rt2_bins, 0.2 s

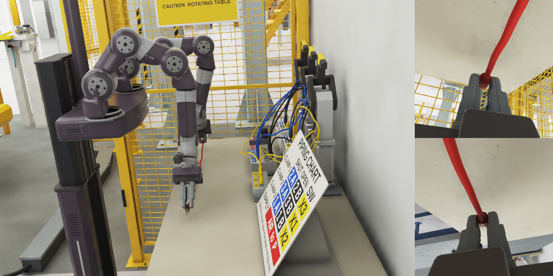R 320 -283 46, -2 -62 -79, 100 -5 1, 13. L 323 373 49, -1 61 -79, -100 -6 -4, 13. Base. Camera 521 -1586 702, -8 95 -31, 99 6 -8

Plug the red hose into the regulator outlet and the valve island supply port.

0 132 134 140 145 123 115 255 132 130 140 113 118 144 255 128 128 128
